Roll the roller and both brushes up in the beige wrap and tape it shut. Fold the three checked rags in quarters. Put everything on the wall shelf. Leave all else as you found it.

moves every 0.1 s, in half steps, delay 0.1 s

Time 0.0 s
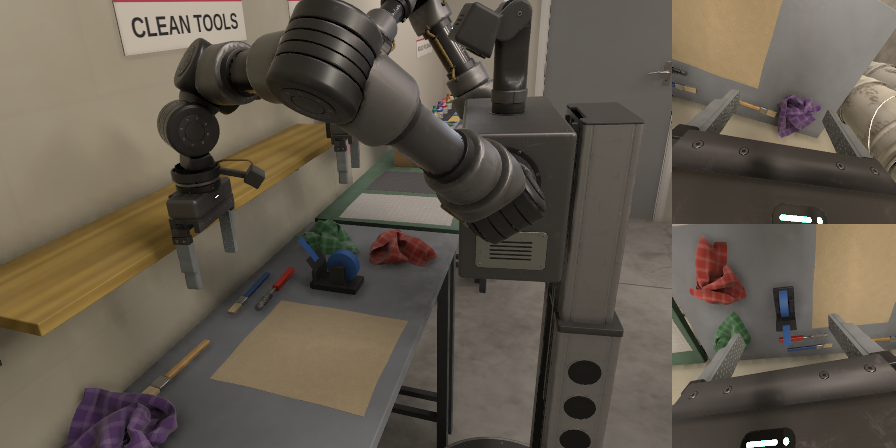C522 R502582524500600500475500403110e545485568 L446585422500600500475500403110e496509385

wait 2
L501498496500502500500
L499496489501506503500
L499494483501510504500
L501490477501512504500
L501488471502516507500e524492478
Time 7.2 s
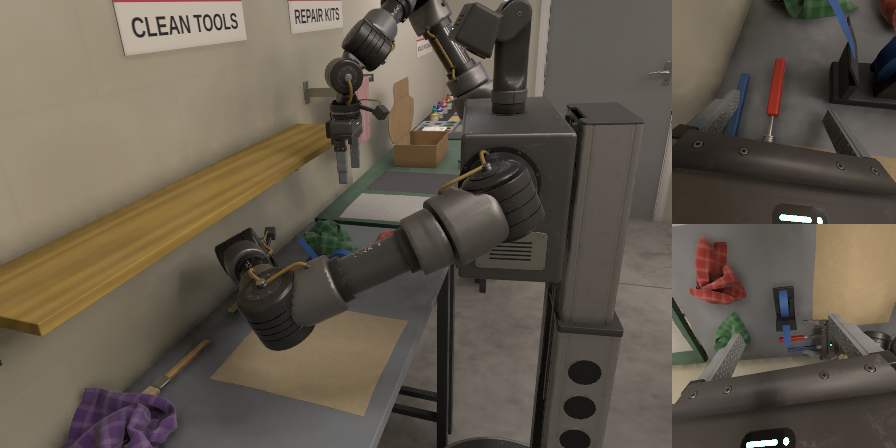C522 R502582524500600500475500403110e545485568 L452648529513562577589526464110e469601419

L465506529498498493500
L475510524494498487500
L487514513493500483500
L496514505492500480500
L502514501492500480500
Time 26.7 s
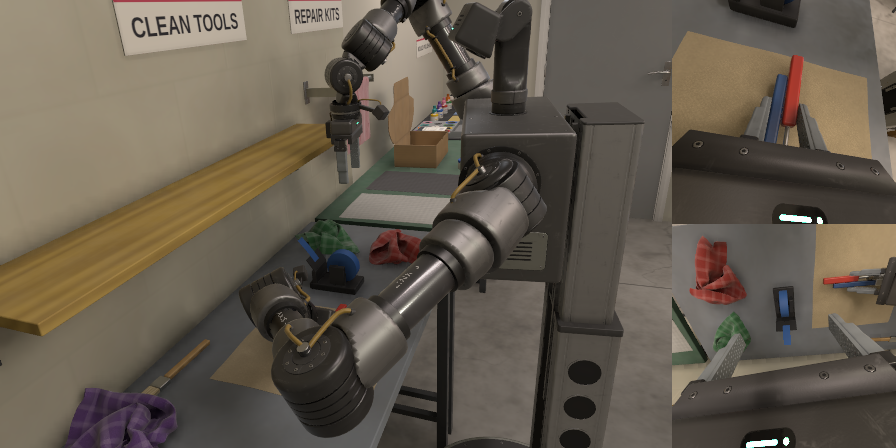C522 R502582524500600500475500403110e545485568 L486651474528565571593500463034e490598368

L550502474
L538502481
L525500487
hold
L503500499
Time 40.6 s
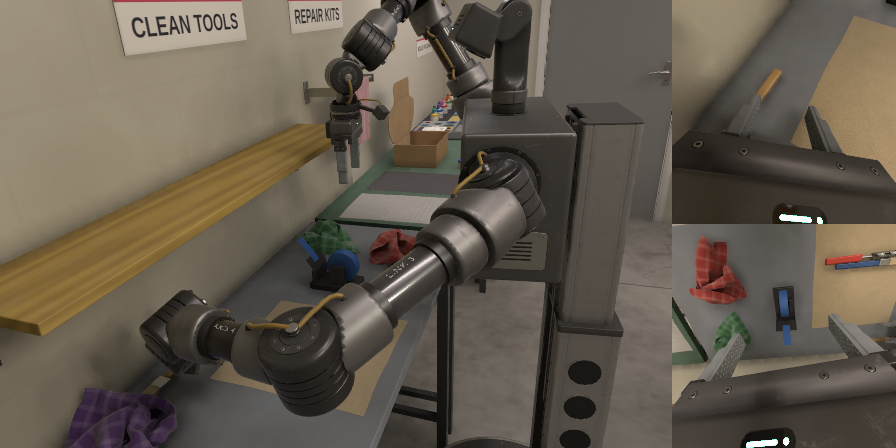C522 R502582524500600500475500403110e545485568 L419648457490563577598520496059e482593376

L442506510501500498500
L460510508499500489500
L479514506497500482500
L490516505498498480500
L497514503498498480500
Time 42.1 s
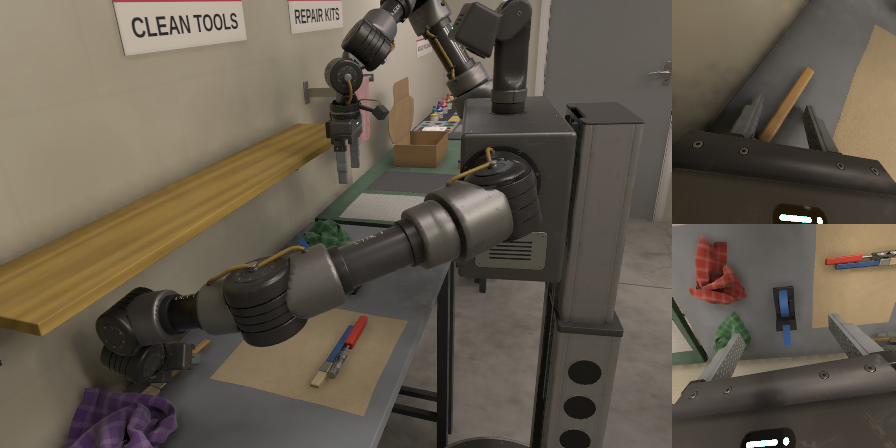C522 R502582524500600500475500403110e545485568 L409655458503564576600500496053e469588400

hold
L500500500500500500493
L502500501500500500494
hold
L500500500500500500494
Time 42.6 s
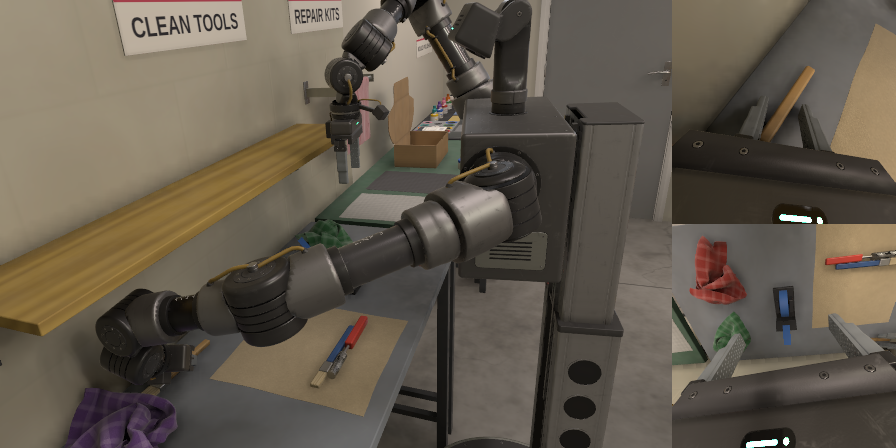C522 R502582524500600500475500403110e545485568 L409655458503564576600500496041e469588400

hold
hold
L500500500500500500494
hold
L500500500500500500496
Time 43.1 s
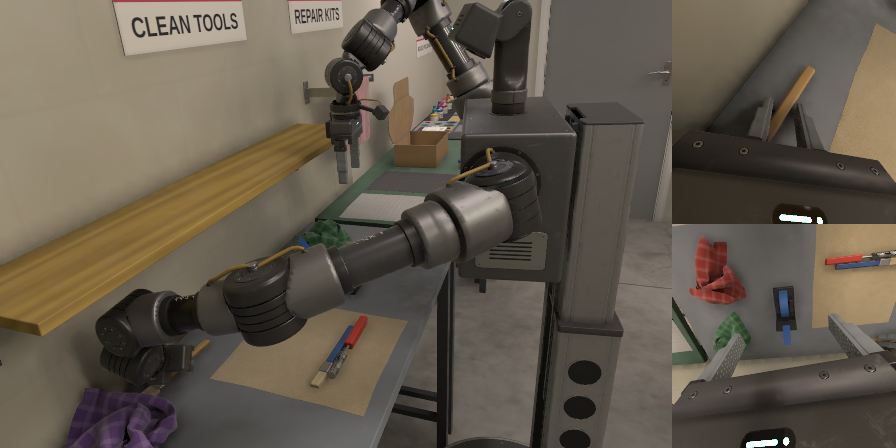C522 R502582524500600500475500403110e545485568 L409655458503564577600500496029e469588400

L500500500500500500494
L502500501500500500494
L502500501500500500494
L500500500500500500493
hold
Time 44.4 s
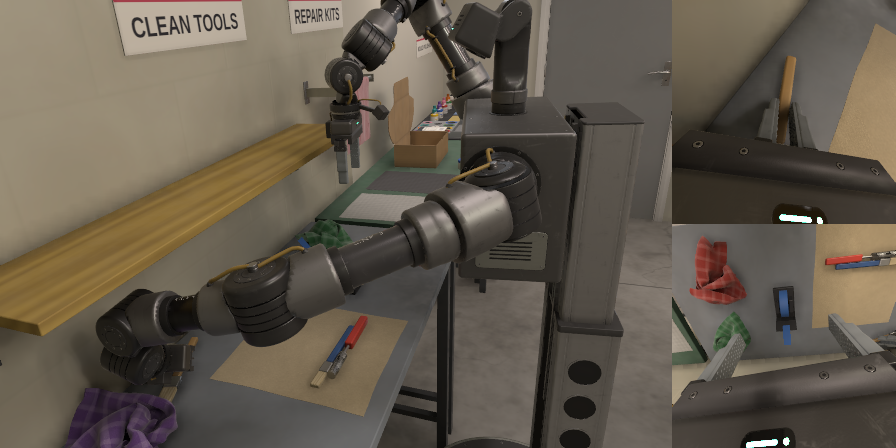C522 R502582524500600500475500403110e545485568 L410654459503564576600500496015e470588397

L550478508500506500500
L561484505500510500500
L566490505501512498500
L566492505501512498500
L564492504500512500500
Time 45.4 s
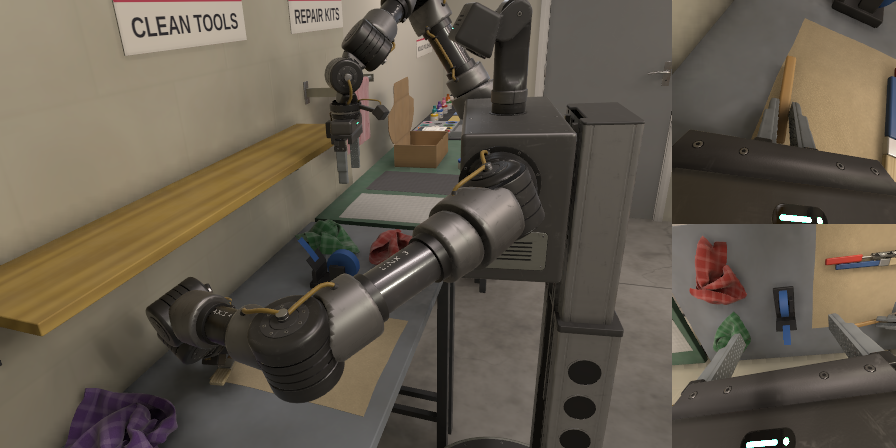C522 R502582524500600500475500403110e545485568 L442648462516564575598500479015e483591374

L564498504500510500500
L564496504500510500500
L564496504501510498500
L566494505501510498500
L566496505500510500500
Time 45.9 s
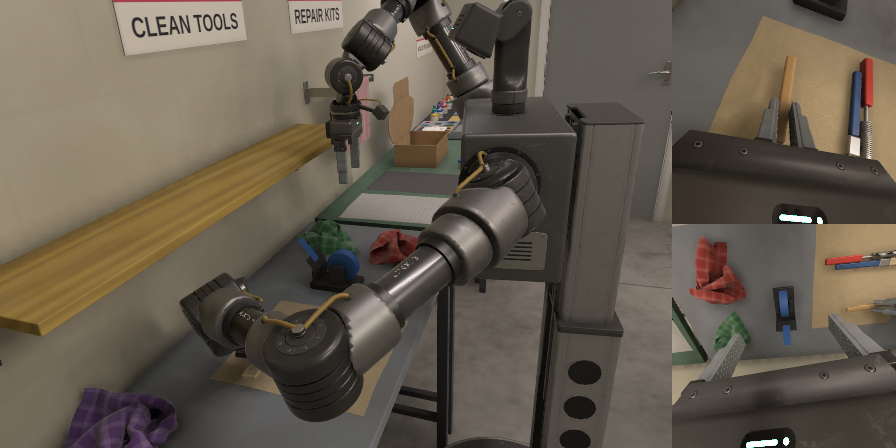C522 R502582524500600500475500403110e545485568 L460647463523565573595500470015e488592368

L564498504500510500500
L565498502500508500500
L563500500500506500500
L562502497
L563504495
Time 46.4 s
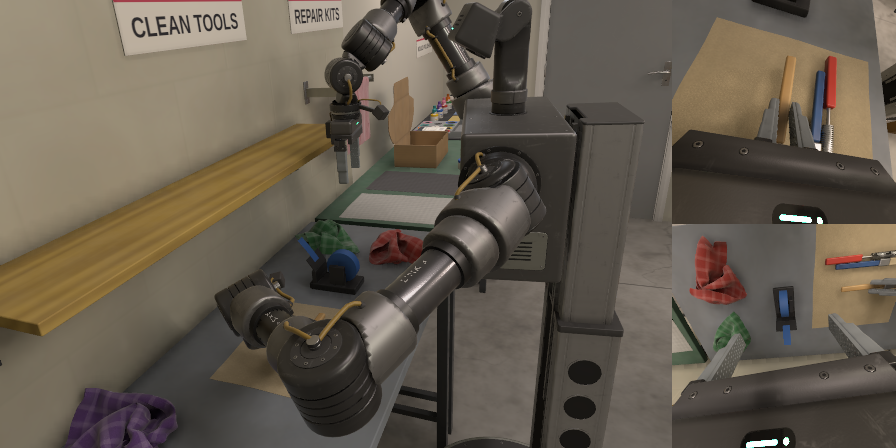C522 R502582524500600500475500403110e545485568 L477647464528565571593500463015e493593362

L561506495
L548506495
L528502497
L515500499
hold
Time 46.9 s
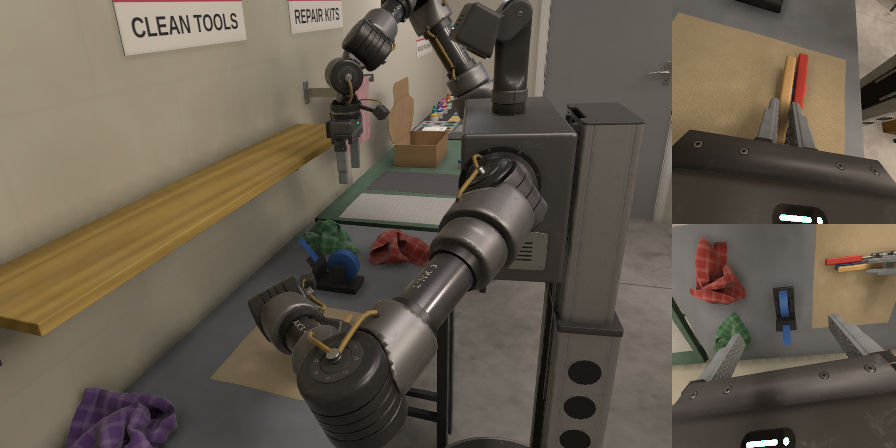C522 R502582524500600500475500403110e545485568 L489648463528565571593500463015e498593358

hold
hold
L500502500
L500506500
L500508500
L500508500
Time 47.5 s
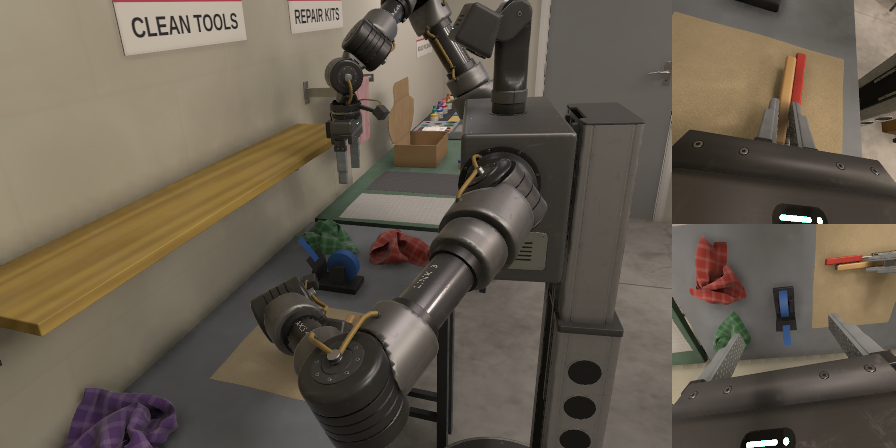C522 R502582524500600500475500403110e545485568 L490649462528565571593500463015e498594358

L500506500
L500506500
L499508502501502498500
L499508502e497498501
L500506500502500501500
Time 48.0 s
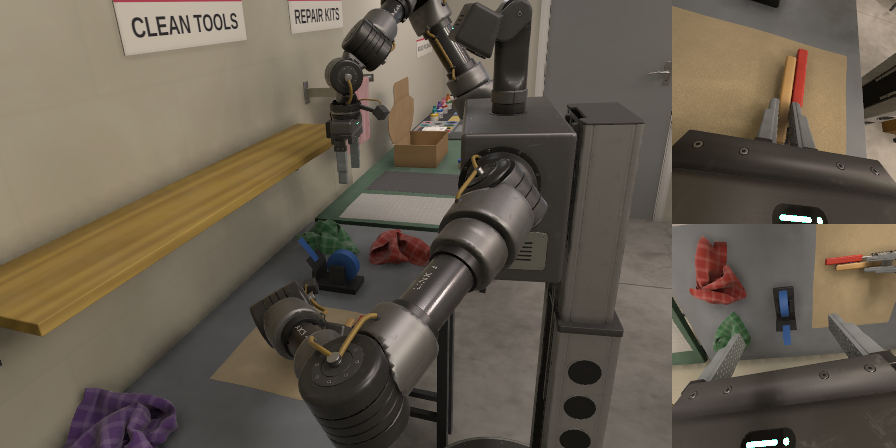C522 R502582524500600500475500403110e545485568 L489651463529564571593499462015e497594359

L500506500
L502508501500500500500
L500500500500500500500
hold
hold
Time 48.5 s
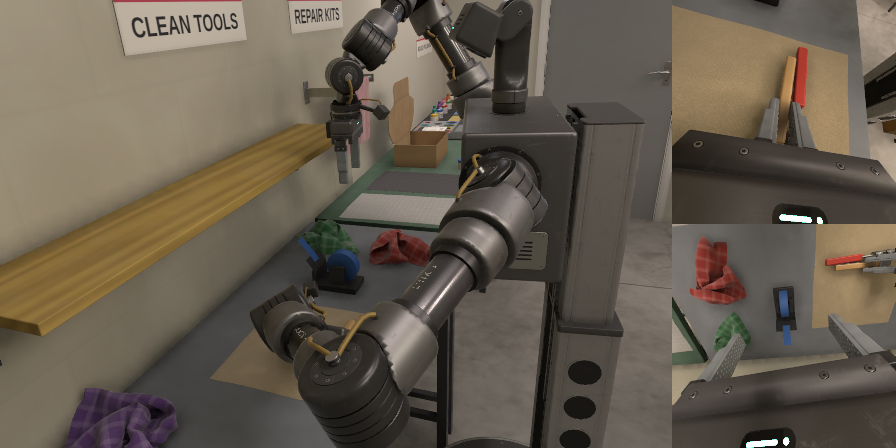C522 R502582524500600500475500403110e545485568 L489652462529564571593500463015e498594359

hold
hold
hold
L500500500500500500510
L500500500500500500507
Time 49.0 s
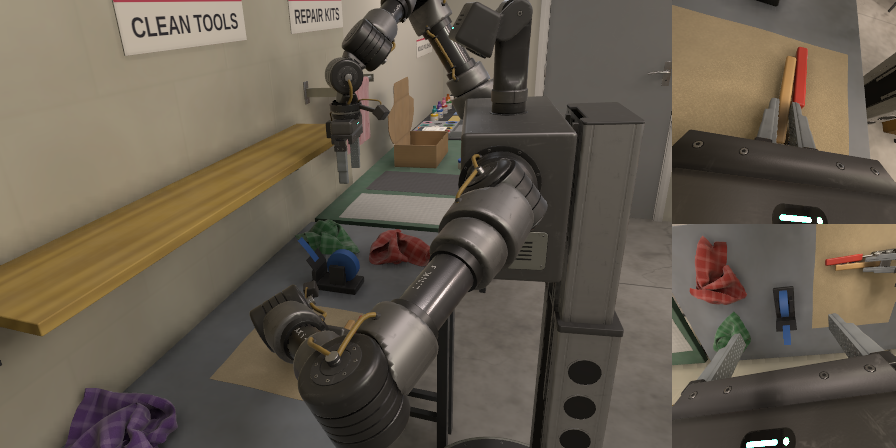C522 R502582524500600500475500403110e545485568 L489652463529564571593500463015e498594359

hold
hold
L502498501500500500506
hold
L500500500500500500506
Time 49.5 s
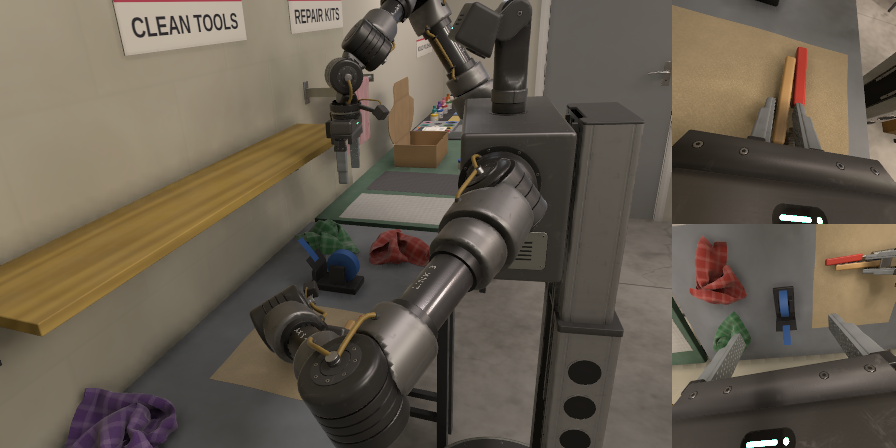C522 R502582524500600500475500403110e545485568 L490652463529564571593500463028e498594359

hold
L500498500
hold
hold
hold
R499502502500506500497 L498494499
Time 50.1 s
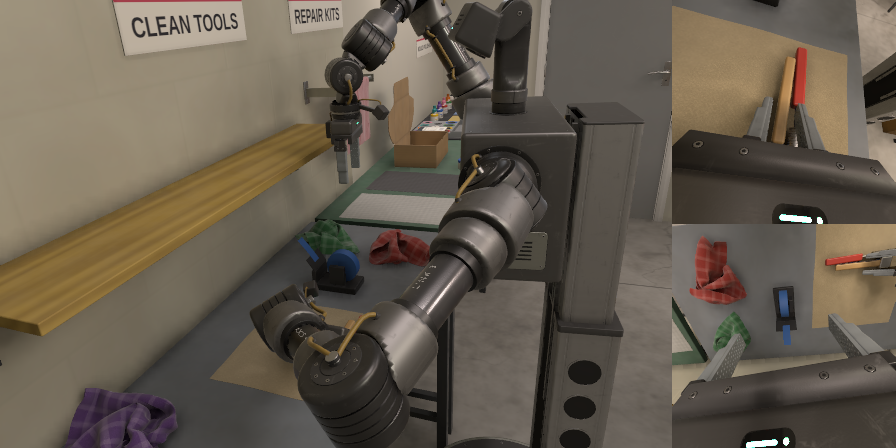C522 R502582524500600500475500403110e545485568 L490652462529564571593500463030e498594359

R501504503500512500490 L499488497
R503506505500522500500 L498480493
R503508505500528500493 L497474491500500500503
R503510505500532500500 L497472491
R503510505500534500495 L496470492498500499504
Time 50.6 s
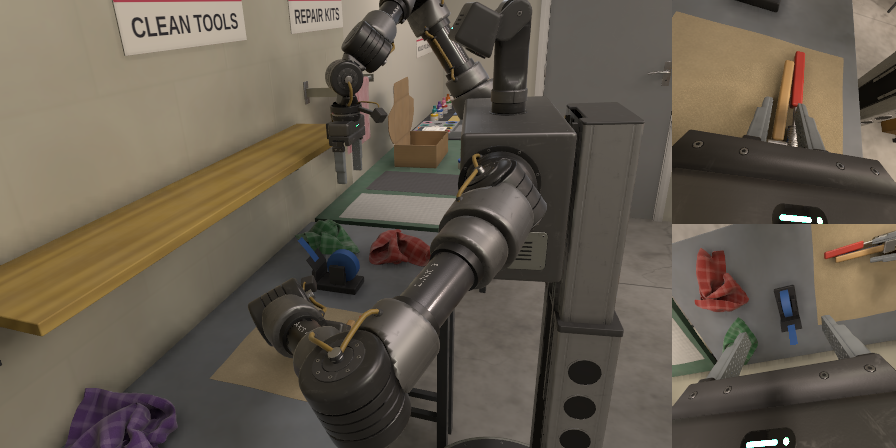C522 R502584525500600500458500409093e544486570 L489647461529564571593500463032e499591357

R502510507498532499500 L497466501496500501500
R502510507496532499494 L501464511491498503500
R502510507494532498500 L502462520488498505500
R503510505492532498495 L503460524486498504500
R503512505492532498500e495508522 L502458526486496504500
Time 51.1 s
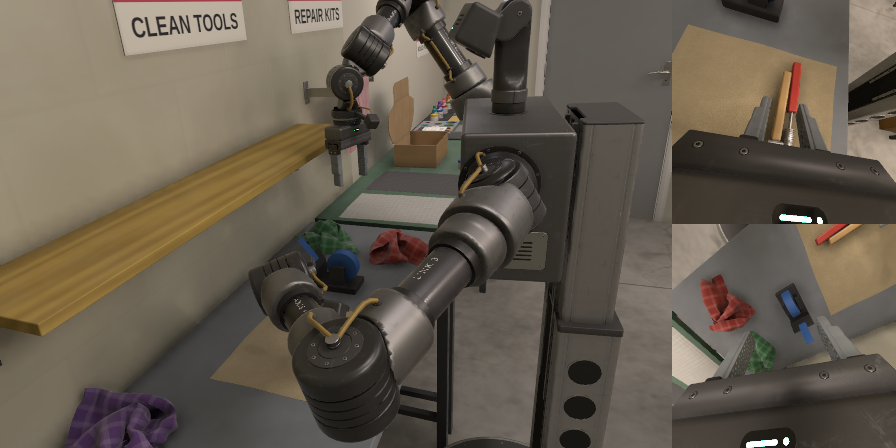C522 R502587526501600497432498426077e541489575 L489638463526570567593499464034e493587360

R503512505494532498495 L504460527485496506503
R503510505494532498500 L504460527484498505500
R503510505492530498495 L504458527484498505500
R503510505492530498500 L503458528484496505500
R503510505492532498495 L503458528484496505500
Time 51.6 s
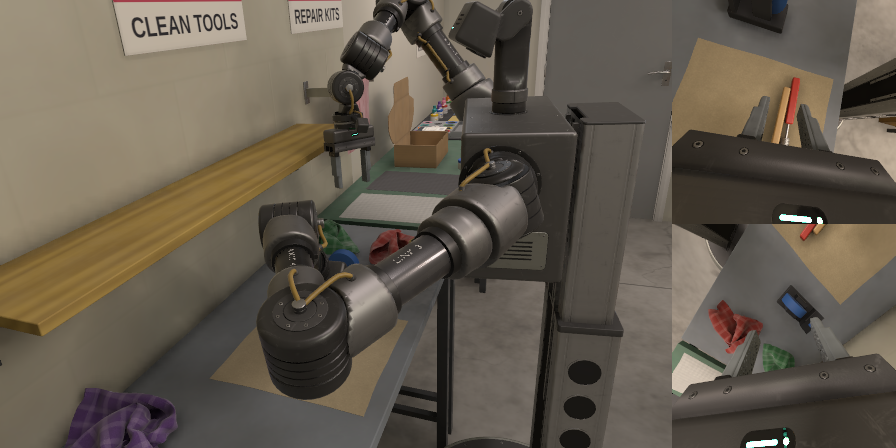C522 R503590527501599490414496450067e540492581 L489626470521580557594499467037e481579372

R503510505492532498500 L504458527485498506500e459440554
R503510505492532498495 L505458525485498506500e464426553
R501510504492532498500 L505458525484496505500e467420556
R501510504492532498495 L504458527484496505500e474416561
R502512507494532498500 L504458527484498505500e480416561
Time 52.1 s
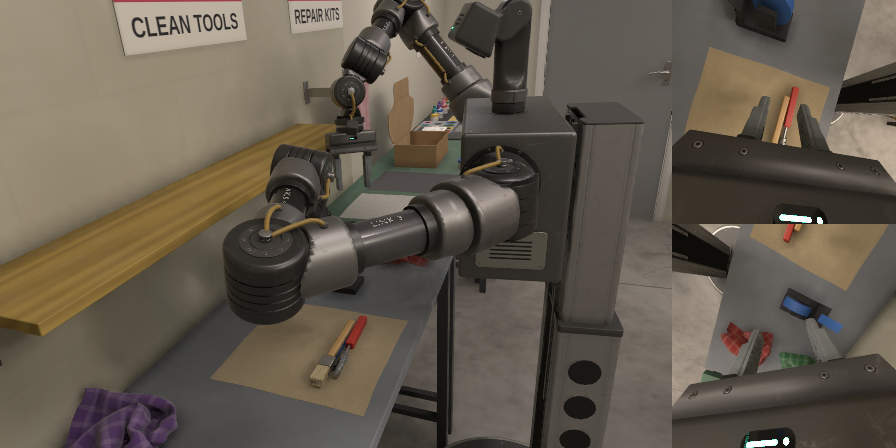C522 R503593529500599483402496479052e539496588 L490615477515588545596499471037e472560388

R502512507494532498495 L504456527486498504503e491416560
R501510504492532498500 L504456527486496504500e496416558
R501510504492530498495 L505458525485496506500e504412558
R501510504492530498500 L505458525484498505500e509412558
R503510505492530498500 L505460525485498506500e516418556
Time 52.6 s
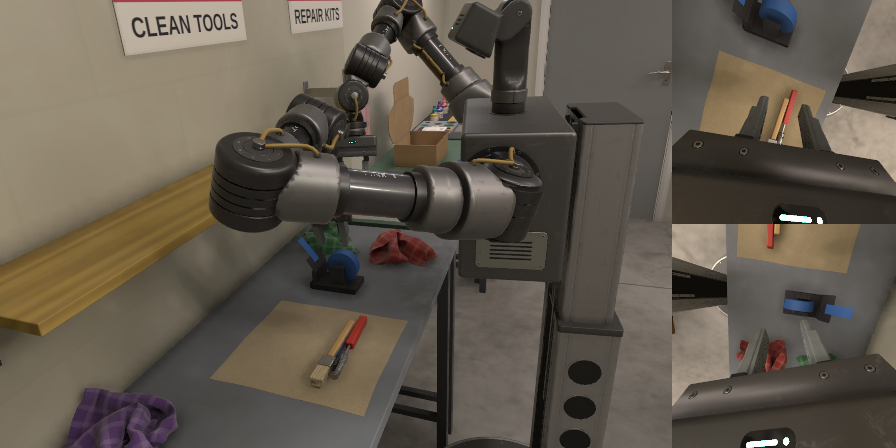C522 R503596530496597477400498509042e539499594 L491603484509594532597500474040e471537404

R501508504494524498500 L504468520488498505500e512442542
R499504502498516499500 L502478513493498502500e508468528
hold
R499500497500502500497
R501500498500500500497 L499500497500500500500
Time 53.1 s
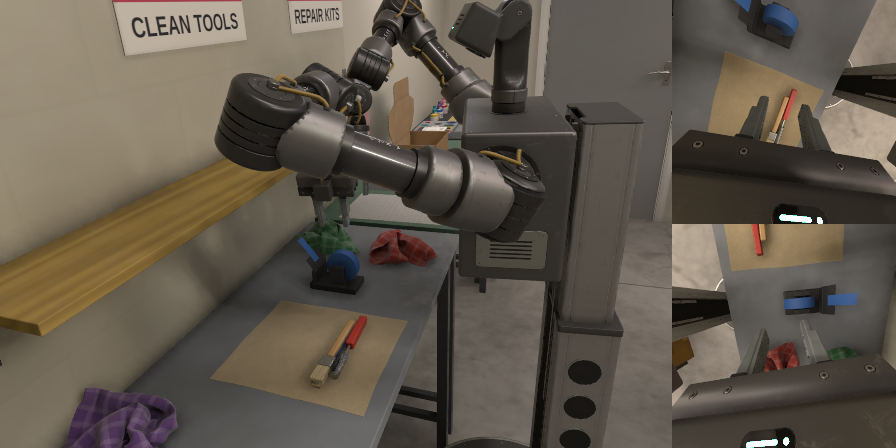C522 R504597531493597475403500525042e539500596 L492597488506597525597500475040e473528410

hold
hold
hold
hold
hold
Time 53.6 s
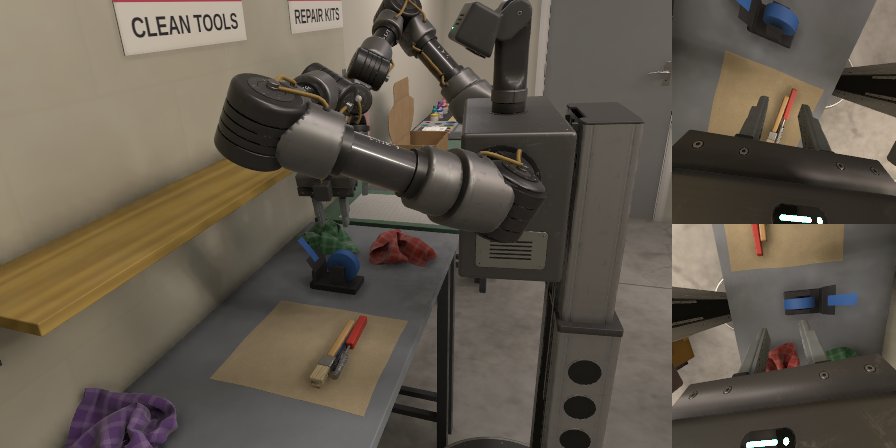C522 R504597531493597475403500525039e539500596 L492597488506597525597500475040e473528410

B500500498
B499500493
B498500486
B497500478
R501500503 B496500470
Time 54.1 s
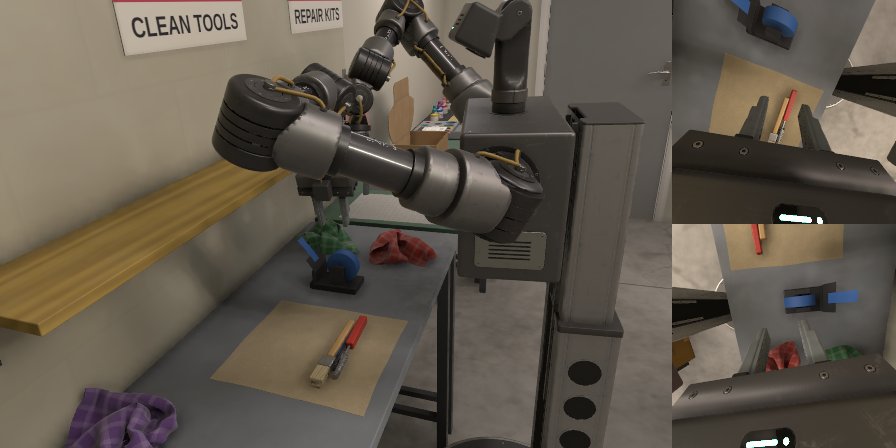C522 R505597533493597475404500527039e544500598 L492597490507597525596500473040e471528415

L501500503 B495500463
B494500456
B493500450
R502500501 L502498501 B493500445
B492500439
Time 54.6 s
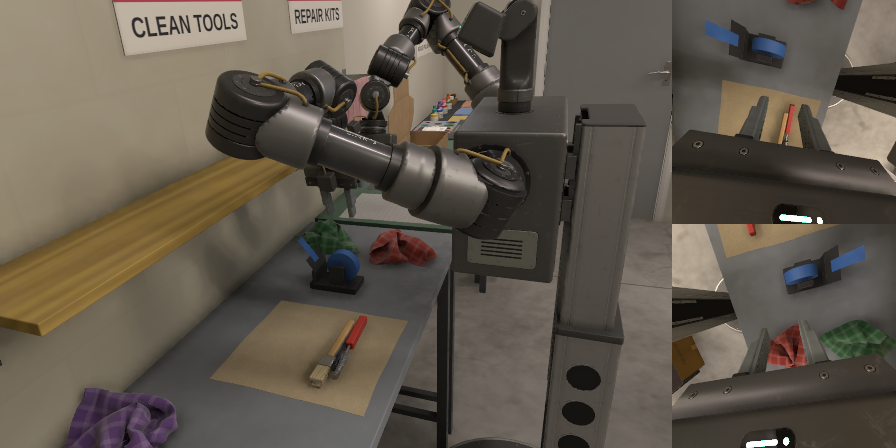C522 R517597546489597477410500543039e568500603 L497597506511597523590500457040e463528436

R502500501 B491501434
L502500501 B491501430
B490501427
B489501422
B489501420
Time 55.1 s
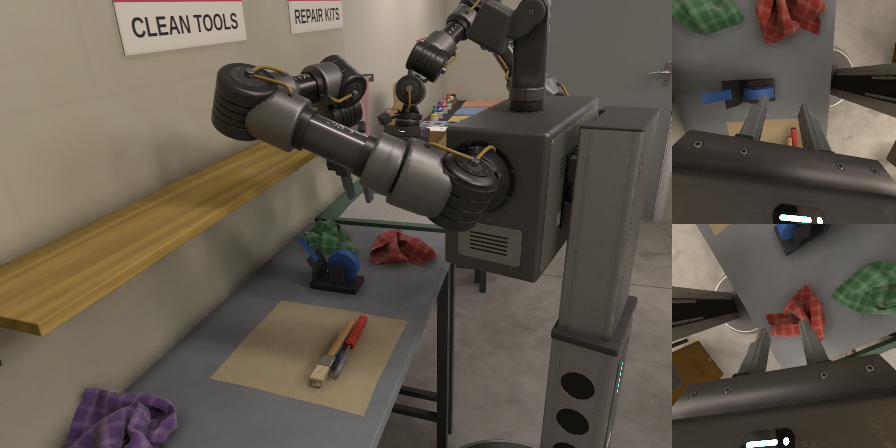C522 R540597561483597480424500565039e606500603 L510597528517597520576500435040e460528471

B490501420
B489501418
R500500500 L500500500 B489501418
R503498499500502500500 B489501418
R503498499 B489501420
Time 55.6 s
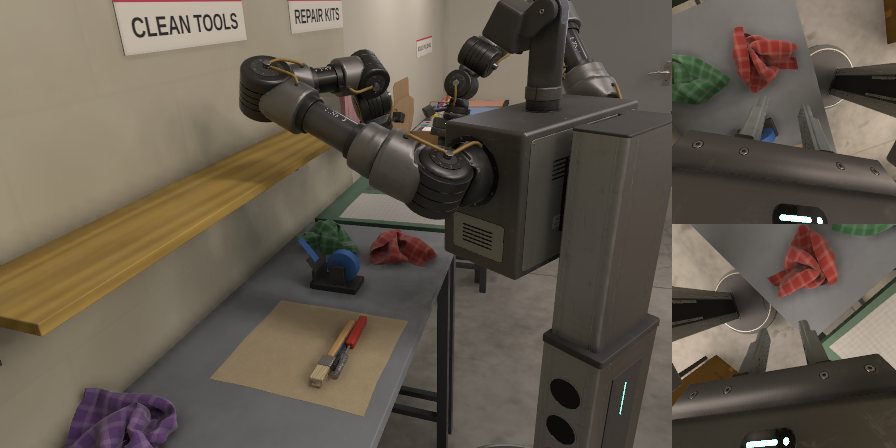C522 R572597571478597487448500585039e647500590 L533597548522597513552500415040e467528510

R501500498500500500500 B490501423
B490501423
B490501428
B490501430
B492501436
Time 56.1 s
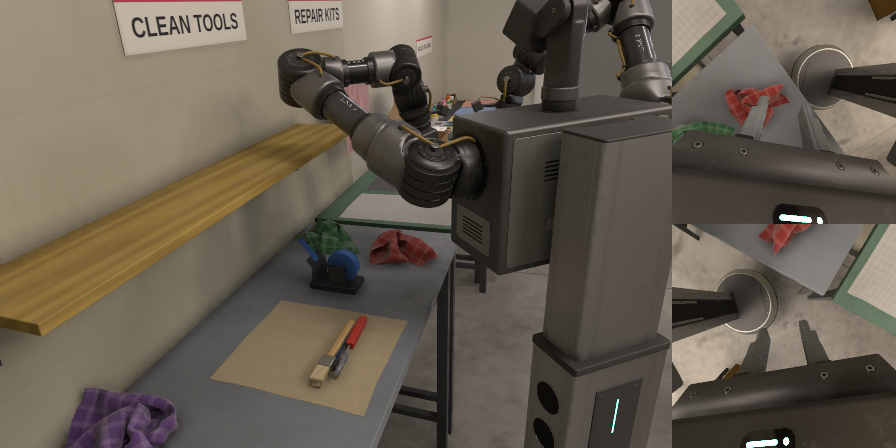C522 R602597570475597494475500597039e679500568 L559597560525597506525500403040e484528542

B492501440
B493501446
B494501452
B494501458
R497500501 L498500499 B495501464
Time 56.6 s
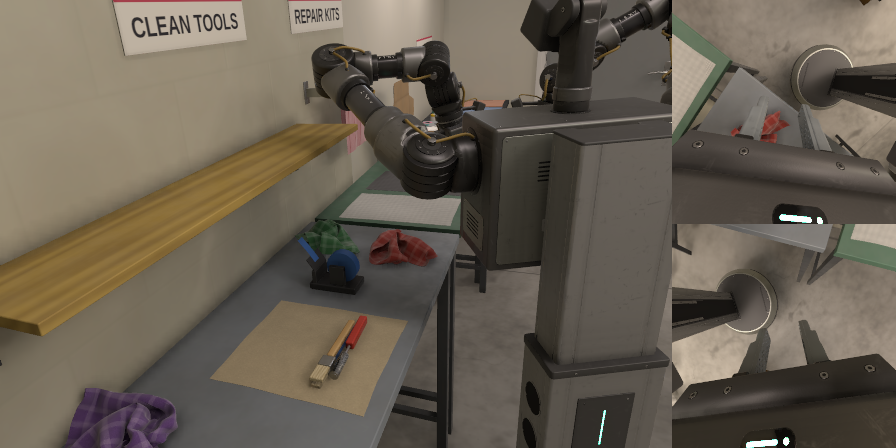C522 R624597564474597499496500600039e698500548 L579597564526597501504500400040e501528560

B497501472
B498500479
R497500501 L497500503 B498500487
L496500501 B498500494
B494500499
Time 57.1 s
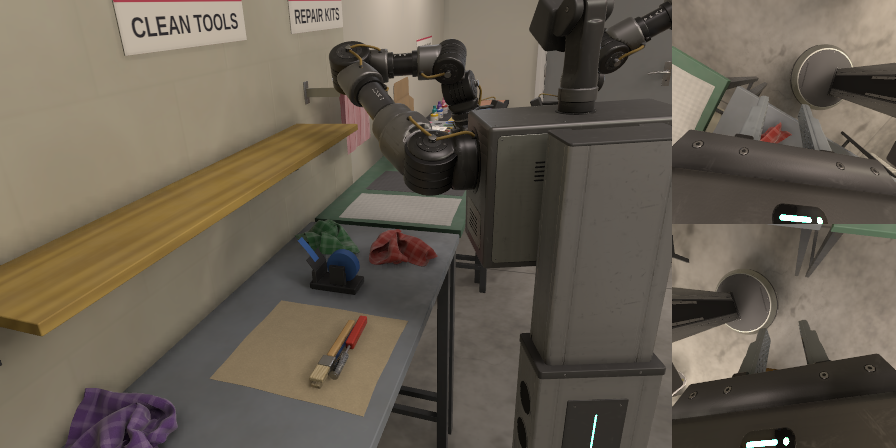C522 R631597561474597501505500600039e703500540 L587597564526597499496500400040e507528566

B482500500
B468500501
B457500502
B449500502
B442500502
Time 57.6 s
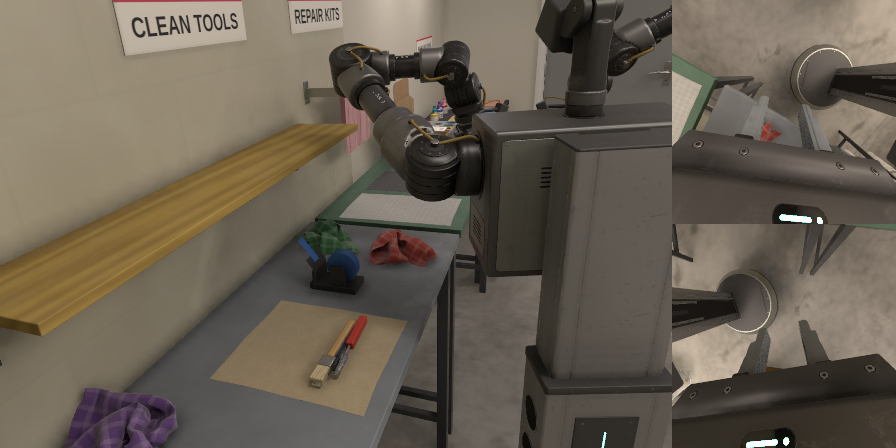C522 R631597546474597501505500600039e702500521 L586597549526597498495500400040e506528548

B439500501
L500500500 B442500501
B446500500
B455500500
B466500500
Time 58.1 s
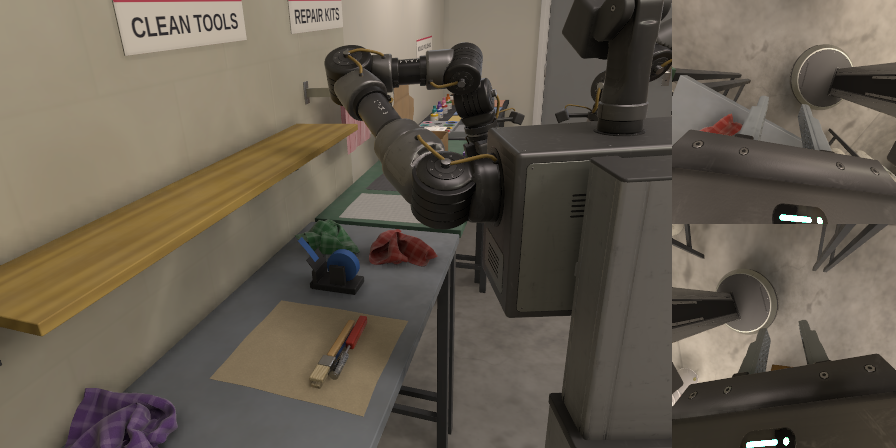C522 R629597513474597502505500600039e701500490 L585597516526597499495500400040e505528518

B479500500
B491500500
B499500504
B501500510
B500500519
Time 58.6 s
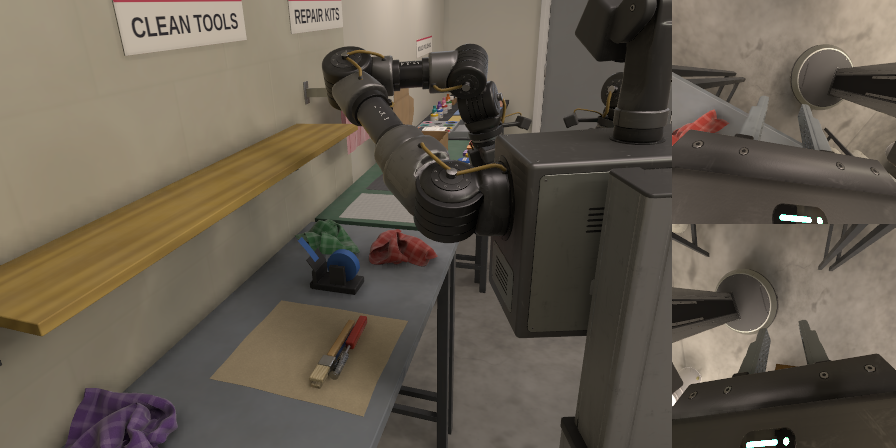C522 R628597507474597501504500600039e699500487 L583597509526597499497500400040e503528510

B500500527
R495498496500498500500 B500500536
B500500544
B500500551
L497500501 B500500558
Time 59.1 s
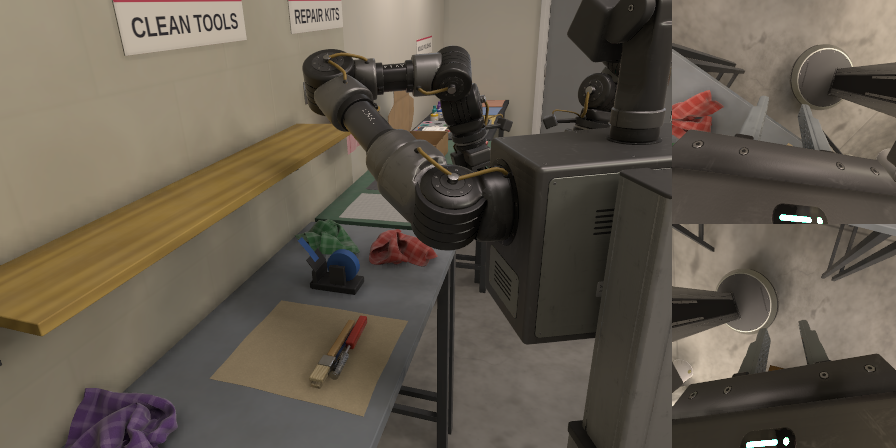C522 R615597509474597497490500599039e687500500 L571597506526597503510500400040e489528494

B500500563
B500500567
R499498497 B500500573
B500500576
B500500579
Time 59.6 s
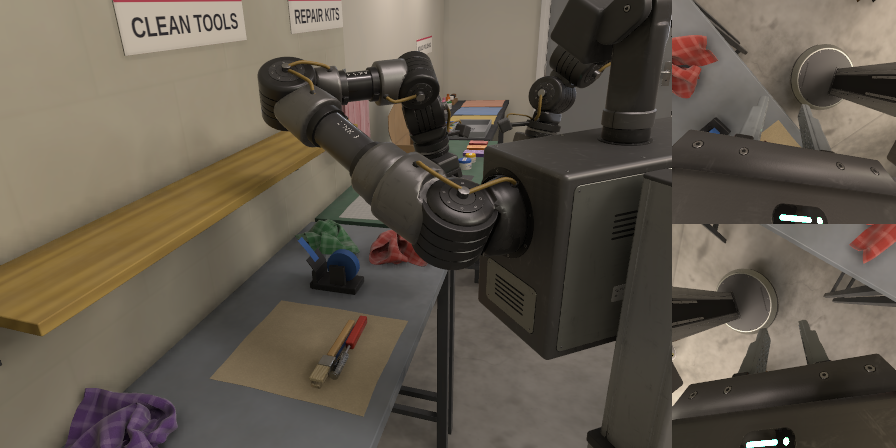C522 R590597509476597491465500594039e660500519 L548597495524597509535500406040e472528462

B500500580
B500500581
B500500581
L501500498 B499500582
B499500580
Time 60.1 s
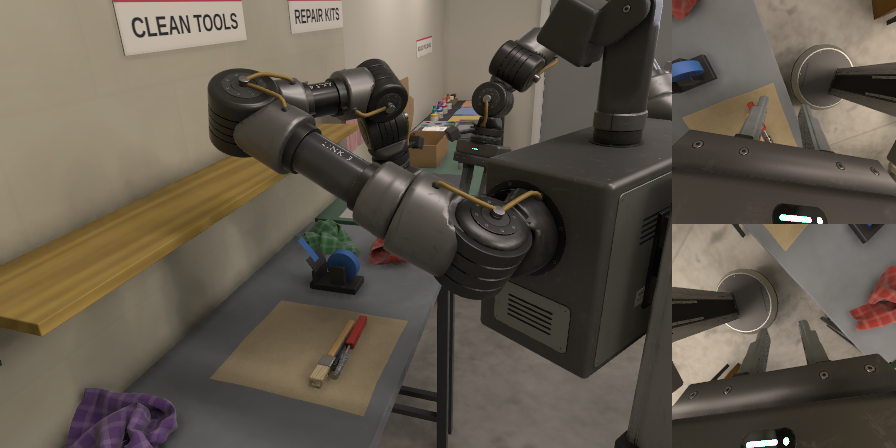C522 R560597501480597484438500578039e625500532 L525597474520597516562500422040e463528419

B500500576
B500500574
B500500569
B500500566
B500500559
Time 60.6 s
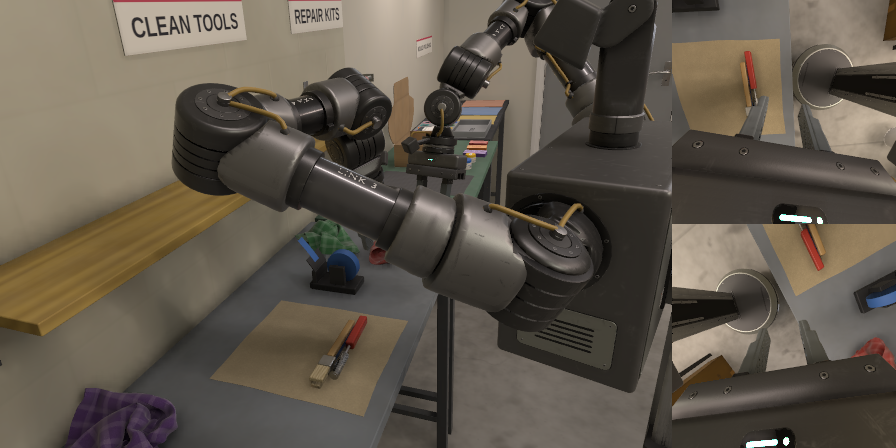C522 R537597485485597479418500558039e591500533 L511597449515597521581500442040e466528380

L502500501 B500500554
B500500547
B500500540
R501500503 B500500531
L501498503 B500500524
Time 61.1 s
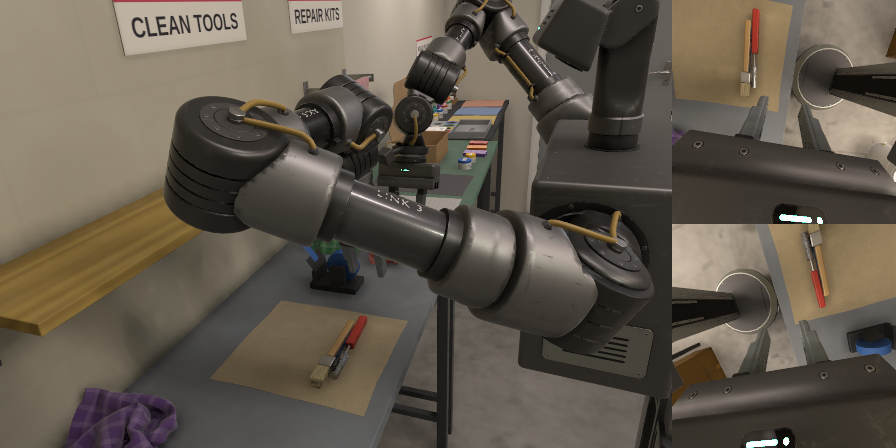C522 R525597472489597476409500542039e571500530 L505597432511597524591500458040e473528358

B499500516
L501500503 B499500508
R504500501
hold
R499500502
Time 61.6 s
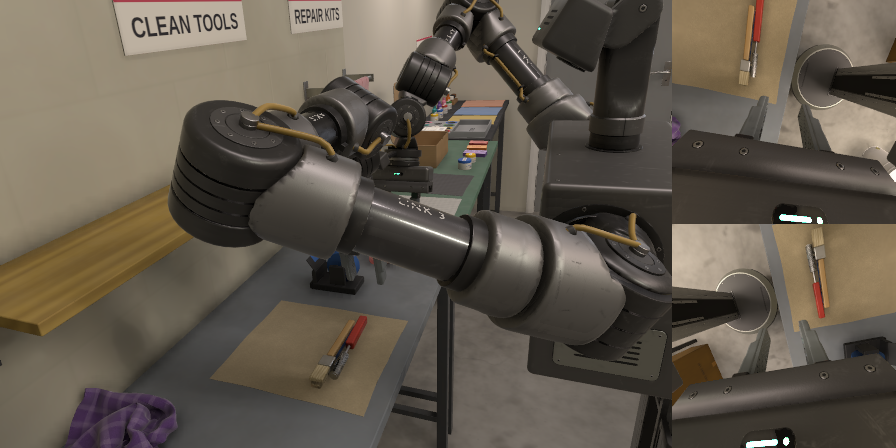C522 R523597469490597476408500538039e567500529 L505597428510597524592500462040e475528354

hold
hold
hold
hold
R499512502 L499512502
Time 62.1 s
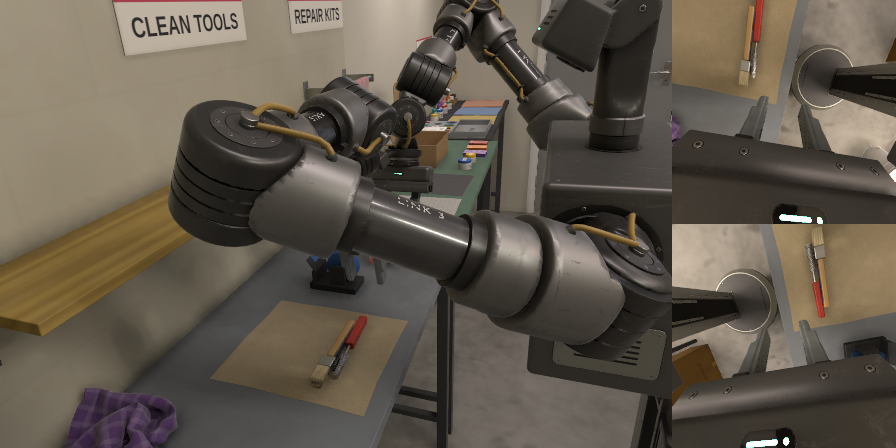C522 R523597469490597476408500538039e567500529 L505597428510597524592500462040e475528354

R497526503503500499500 L497526501497500501500
R494544506505500497500 L493544502495500503500
R491560510505500497500 L490560505495500503500
R491568510505500497500 L490568505495500503500
R491568510507500498500e452532486 L490568505495498503500e491528529
